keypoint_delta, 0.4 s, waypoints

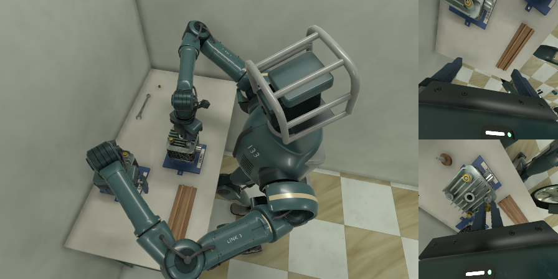R -73 789 519, 0 100 1, 78 1 -63, 12. L -248 739 292, -1 100 0, 100 1 2, 110. Base. Camera 1016, 1 84 54, 100 -1 0

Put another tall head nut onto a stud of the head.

R500504501503500497496500502 L500500500501500501501500499 B500500500
